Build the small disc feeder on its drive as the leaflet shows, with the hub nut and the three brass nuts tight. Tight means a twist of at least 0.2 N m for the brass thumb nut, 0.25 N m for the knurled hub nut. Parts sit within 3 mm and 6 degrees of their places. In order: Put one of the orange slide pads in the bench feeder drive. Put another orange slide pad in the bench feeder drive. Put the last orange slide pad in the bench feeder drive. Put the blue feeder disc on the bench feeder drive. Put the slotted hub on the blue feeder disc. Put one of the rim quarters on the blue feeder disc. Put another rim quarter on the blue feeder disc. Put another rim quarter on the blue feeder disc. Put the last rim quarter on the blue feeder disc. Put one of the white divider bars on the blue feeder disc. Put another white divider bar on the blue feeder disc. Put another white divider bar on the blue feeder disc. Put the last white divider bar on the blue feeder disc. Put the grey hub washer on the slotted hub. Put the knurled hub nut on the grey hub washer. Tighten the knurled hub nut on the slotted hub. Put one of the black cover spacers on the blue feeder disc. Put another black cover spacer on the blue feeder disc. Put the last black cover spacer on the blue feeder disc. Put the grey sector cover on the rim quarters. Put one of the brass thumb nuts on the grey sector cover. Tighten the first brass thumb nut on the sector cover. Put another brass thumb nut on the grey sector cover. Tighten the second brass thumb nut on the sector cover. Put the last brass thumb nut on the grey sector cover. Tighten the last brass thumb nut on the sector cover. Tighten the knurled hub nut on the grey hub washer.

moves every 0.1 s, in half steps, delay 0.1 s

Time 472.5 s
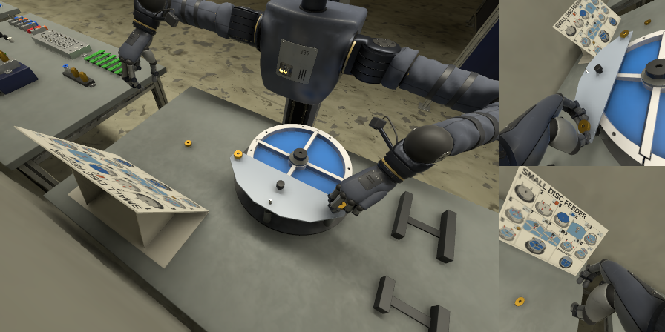C553 R423601405500600500433500426036t515521624i524572625m506572625r490540566l478539560e421578499 L560628317500600500598500520017t514468624i524436625m506436625r490459557l478459552e654585354

L500502500500598500500t503482494r500498499l500499499
L500500500500602500500
L500500500501604498500
L498502499501604498500e419496446
L497502501500602500500t502489497i499506498m500506498
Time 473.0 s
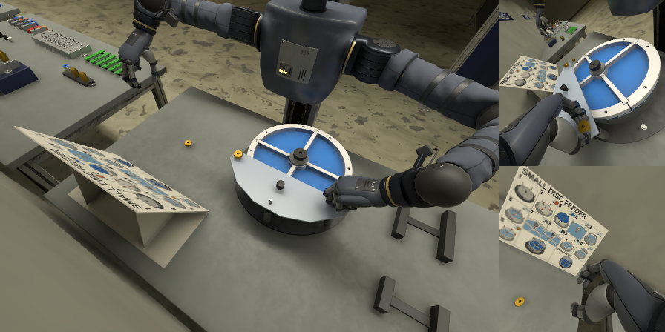C553 R423601405500600500433500426036t515521624i524572625m506572625r490540566l478539560e421579499 L560628316500600500568500426017t515469624i524436625m506436625r490457556l478458551e637584341

L499500502500602500500t500498500i500501500m500501500
L499500502501586498500t499500500i500498500m500498500e430492469
L500500500499546497500t500501499i500497500m500497500
L500500500499498497500t500502499i500496500m500495500
L502502501498448499500t500505500i500493500m500493500r500501501l500501501
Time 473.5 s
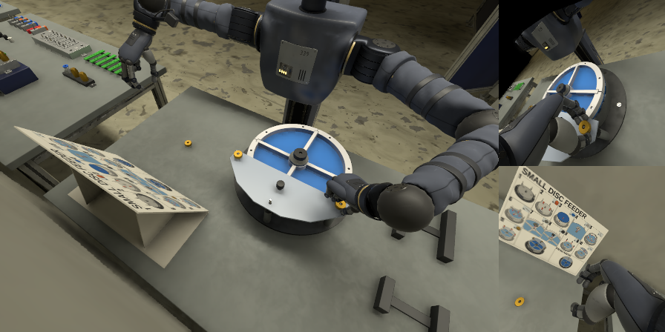C553 R423601405500600500433500426036t515521624i524572625m506572625r490540566l478539560e421579498 L559628317500600501520501402024t514473624i524433625m506433625r490457556l478458551e625583334

L504500501498414499500t500506500r500501502l501503503
L504500501500398500500r500502506l501503504
L502498501500396500500m501499500r500501504l501501505
L502498501499396502500r500503504e580496555
L502500501499396502500r500501505l501501503
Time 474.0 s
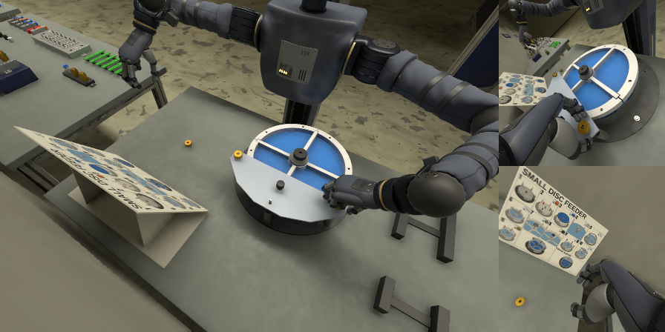C553 R423601405500600500433500426036t515521624i524572625m506572625r490540566l478539560e421579499 L560628317501600500588499453036t514478624i524428625m506428625r490460561l479461556e644584345

L502498501499398502500t501500501l500500502
L501500503499402502500l500500502
L499498502497408501500
L497498501497412501500
L497498501499414502500
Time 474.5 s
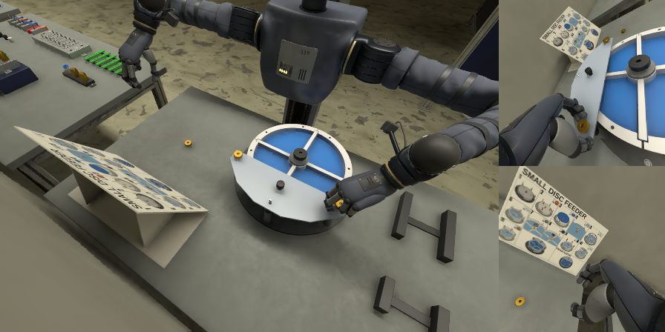C553 R423601405500600500433500426036t515521624i524572625m506572625r490540566l478539560e421578499 L560628317500600500595500531036t515478625i524428625m507428625r490460565l479461559e656584356

L497498501500414500500
L497500501500412500500
L497500501500406500500e462488463
L498500499500402500500t500492500i499507500m500506500
L498498499498398499500t500488500i499512500m500511500
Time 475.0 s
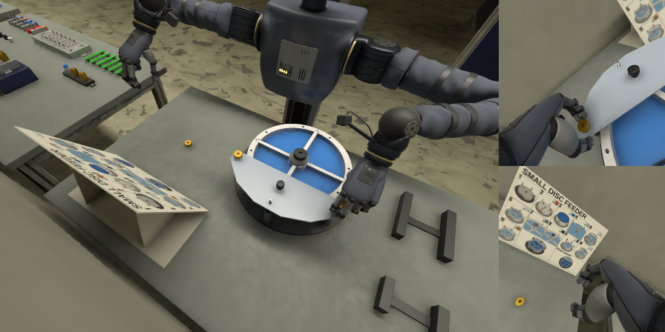C553 R423601405500600500433500426036t515521624i524572625m506572625r490540566l478539560e421578499 L560628317499600500532500595032t515477625i524429625m507429625r490460566l479461559e649583349

L498500499501414498500t500497499i500503500m500503500e424482444
L498500499501454498500t500494498i500502499m500502499r500500499
L501502503501502498500t501487496i499504498m499505498r500500497l500500498
L503502503501552498500t502480493i499508497m499508496l501500497
L504500501501586498500t502483494m499509496r500500497
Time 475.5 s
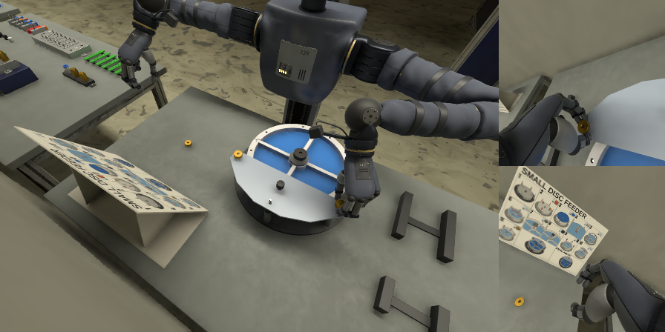C553 R423601405500600500433500426036t515521624i524572625m506572625r490540566l478539560e421578499 L559628317500600500502500600019t515468624i524435625m506434625r490460564l479461558e643581345

L504500499500598500500t501483494i499510497m500510496r500500497l501499497
L503500499500598500500t500484495m500510497r500500497
L503500499499594502500t499484495r500500497l500500498
L501500498501590503500r500499497l500500498
L501500498501586503500
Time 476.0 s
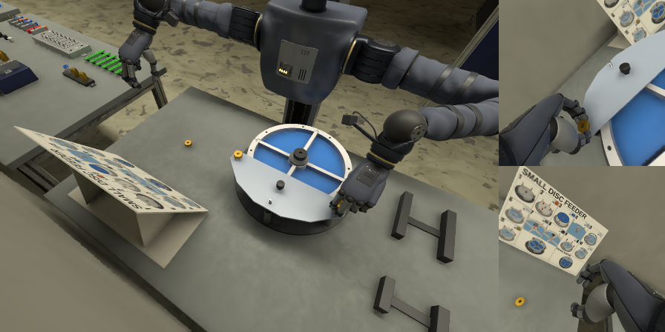C553 R423601405500600500433500426036t515521624i524572625m506572625r490540566l478539560e421578499 L560628317501600500578500563017t516467623i524435625m506435625r491460559l479460554e656584356

L501500498499586502500
L501500498499588502500t499483494r499499498l500499499
L501500498500594500500e465494467
Re498506495 L498500499500598500500
L498500499500600500500i498509498r500498499l500499499e437496449
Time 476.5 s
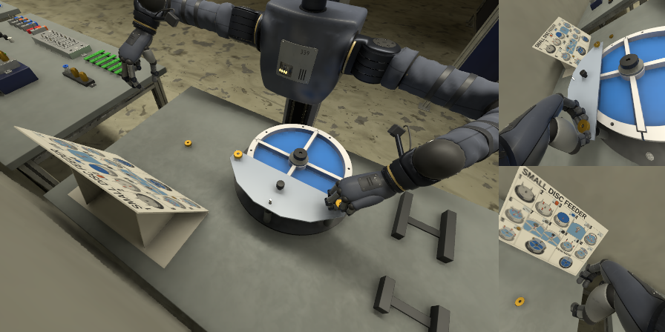C553 R423600405500600500433500426036t515521624i524572625m506572625r490540566l478539560e421579498 L560628317500600500597500475017t515468624i524436624m506435625r490458556l478459552e649584349

L498500499500602500500
L498500499500604500500
L498500499500604500500t500489497i499505499m500505498e414496449
L497500501500604500500t500498500i500501500m500501500r500501500
L497500501501588498500t500501500i500499500m500499500
